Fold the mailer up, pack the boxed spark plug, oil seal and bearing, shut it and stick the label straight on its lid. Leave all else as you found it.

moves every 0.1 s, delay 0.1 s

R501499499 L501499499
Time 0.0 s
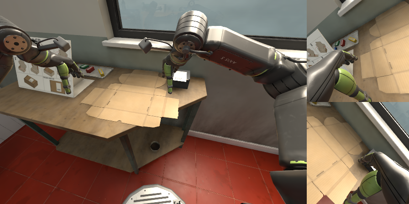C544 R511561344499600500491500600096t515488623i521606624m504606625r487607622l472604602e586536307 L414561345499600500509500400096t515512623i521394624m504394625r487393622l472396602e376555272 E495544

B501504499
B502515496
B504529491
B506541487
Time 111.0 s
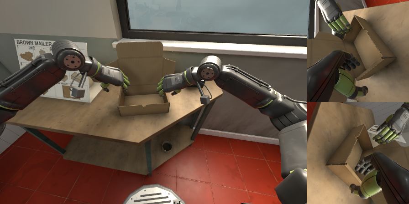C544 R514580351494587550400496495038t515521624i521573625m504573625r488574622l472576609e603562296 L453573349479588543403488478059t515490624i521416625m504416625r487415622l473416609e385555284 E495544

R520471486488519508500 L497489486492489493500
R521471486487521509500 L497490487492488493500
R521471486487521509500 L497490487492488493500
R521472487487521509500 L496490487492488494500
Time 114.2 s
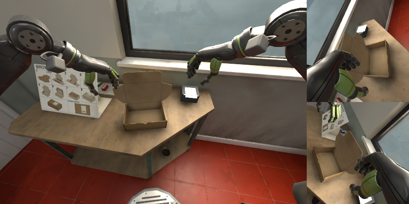C544 R536550335487598512429482568038t515521624i521573625m504573625r488574622l472576609e616549283 L450561334494599509419500441060t515491624i521416625m504416625r487415622l473413609e380551278 E495544

R500477499e500478501 L500477499e500478500
R500477499e500477500 L500477499e500478500
R500476498e500477500 L500477499e500478500
R499476498e500477500 L499477498e500478500
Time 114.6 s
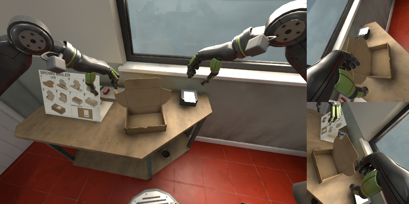C544 R536550335487598512429482568038t515521624i521573625m504573625r488574622l472576609e616550283 L450561334494599509419500441060t515491624i521416625m504416625r487415622l473413609e380551278 E495544

R499479499e500479500 L499479498e500479500
R500484499e501482499 L500484499e499482499
R500489499e501487498 L500489499e499486500
L500494499
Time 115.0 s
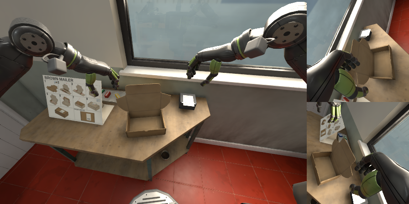C544 R536551335487598512429482568038t515521624i521573625m504573625r488574622l472576609e616550282 L450563334494599509419500441060t515491624i521416625m504416625r487415622l473413609e380551278 E495544

R500498498
hold
hold
hold
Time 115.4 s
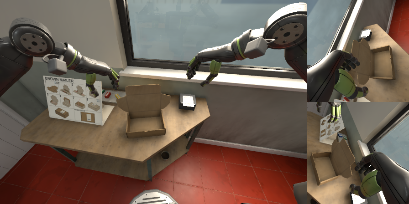C544 R536551335487598512429482568038t515521624i521573625m504573625r488574622l472576609e616548282 L450562334494599509419500441060t515491624i521416625m504416625r487415622l473413609e380550278 E495544

hold
E511500
E537501
E571503
E603504
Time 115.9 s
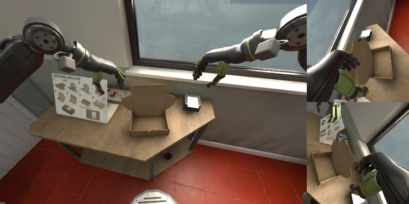C544 R545551331488598513434482573038t515521624i521573625m504573625r488574622l472576609e620548272 L459562338495599509415500448060t515491624i521416625m504416625r487415622l473413609e384550287 E499544

E624505
E631505
E622505
E599504
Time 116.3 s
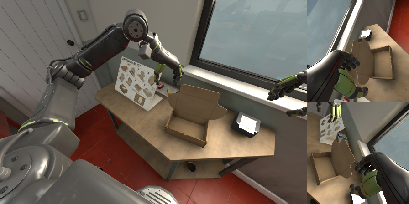C545 R589551294496598518480482596038t515521624i521573625m504573625r488574622l472576609e625548205 L518562342500599511400500497060t515491624i521416625m504416625r487415622l473413609e428549336 E529545

E564503
hold
hold
hold
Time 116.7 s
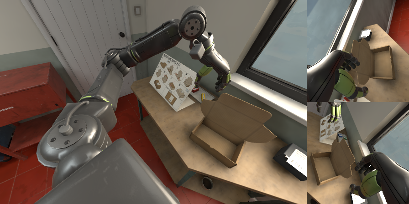C546 R604550266501598518507482598038t515521624i521573625m504573625r488574622l472576609e614547170 L549562332503599511403500525060t515491624i521416625m504416625r487415622l473413609e461549350 E545546

hold
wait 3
B499502497
B497507490
B495514481
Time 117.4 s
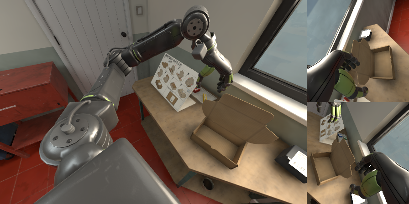C546 R604550265501598518508482598038t515521624i521573625m504573625r488574622l472576609e613547169 L550562331503599511403500526060t515491624i521416625m504416625r487415622l473413609e461549351 E546546

B492521471
B490527463
B488532456
B487537449
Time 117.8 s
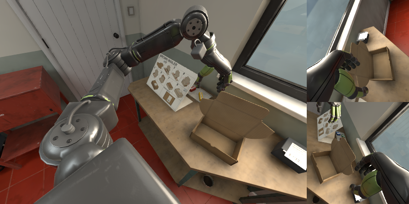C546 R603550265501598518508482598038t515521624i521573625m504573625r488574622l472576609e612547170 L549562332503599511403500526060t515491624i521416625m504416625r487415622l473413609e460549351 E546546

B486542441
B485547435
B484550431
B483553427
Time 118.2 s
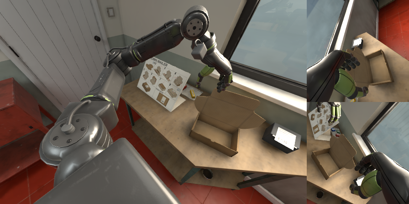C546 R604550265501598518508482598038t515521624i521573625m504573625r488574622l472576609e613547170 L550562332503599511403500526060t515491624i521416625m504416625r487415622l473413609e461549351 E546546

B482556423
B481558420
B481559419
B481559418
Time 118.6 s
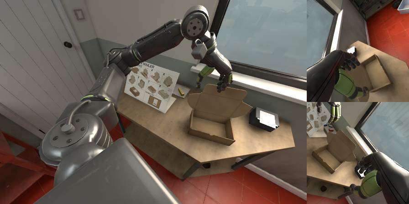C546 R604550265501598518508482598038t515521624i521573625m504573625r488574622l472576609e613547170 L550562332503599511403500526060t515491624i521416625m504416625r487415622l473413609e462549351 E546546

B482558419
B482558420
B482556423
B482554426
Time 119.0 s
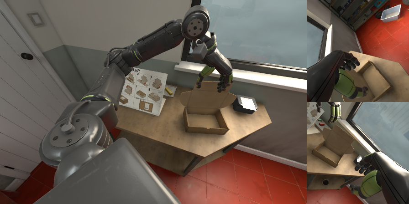C546 R604550265501598518508482598038t515521624i521573625m504573625r488574622l472576609e614548170 L550562332503599511403500526060t515491624i521416625m504416625r487415622l473413609e462549351 E546546

B483551430
B484547435
B486542441
B487537448
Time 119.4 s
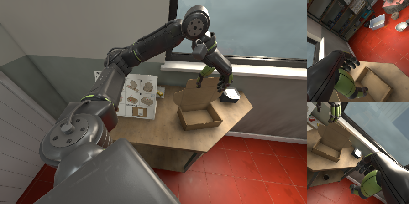C546 R604550265501598518508482598038t515521624i521573625m504573625r488574622l472576609e614547169 L550562332503599510403500526060t515491624i521416625m504416625r487415622l473413609e463549351 E546546

B489532455
B491527463
B493521471
B494514480
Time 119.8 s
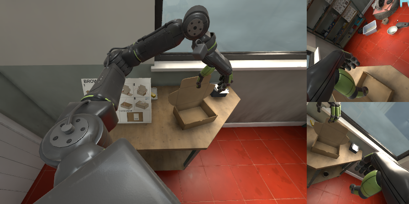C546 R604550265501598518508482598038t515521624i521573625m504573625r488574622l472576609e614547169 L550562332503599510403500526060t515491624i521416625m504416625r487415622l473413609e462549351 E546546

B496508488
hold
hold
hold
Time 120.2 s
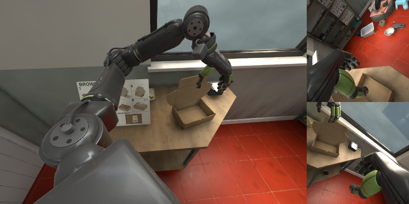C546 R604550265501598518508482598038t515521624i521573625m504573625r488574622l472576609e614547169 L550562331503599510403500526060t515491624i521416625m504416625r487415622l473413609e462549351 E546546

hold
hold
hold
hold
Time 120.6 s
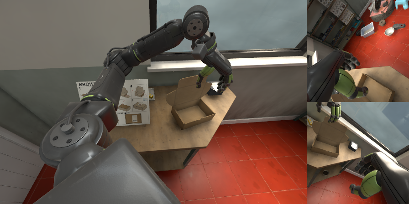C546 R604550265501598518508482598038t515521624i521573625m504573625r488574622l472576609e613547169 L550562331503599510403500526060t515491624i521416625m504416625r487415622l473413609e461549351 E546546

hold
hold
B499502497
B495511485
